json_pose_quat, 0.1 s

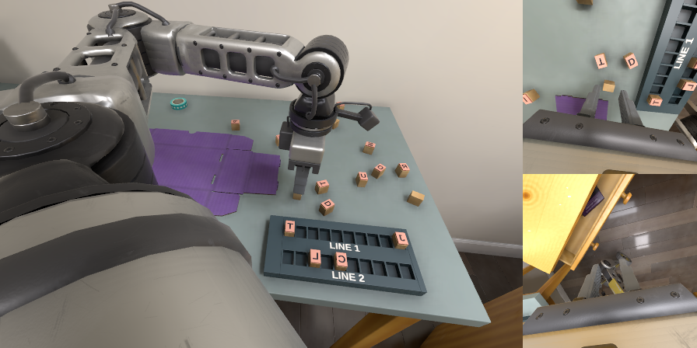R 270 -370 113, 0 0 -100, -68 -74 0, 34. L 328 273 52, -1 0 -100, -75 -66 1, 34. Base. Head 54 46. Camera 87 66 384, 41 57 -72, 81 -58 0
{"right": {"position": [0.270, -0.370, 0.113], "rotation": [0.001, 0.931, -0.364, -0.001], "gripper": 0.034}, "left": {"position": [0.328, 0.273, 0.052], "rotation": [0.002, 0.911, -0.412, -0.003], "gripper": 0.034}, "base": [0.000, 0.000, 0.000], "head": [0.947, 0.799]}

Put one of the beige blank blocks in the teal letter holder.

{"left": {"position": [0.329, 0.275, 0.049], "rotation": [-0.002, 0.911, -0.413, 0.000]}}
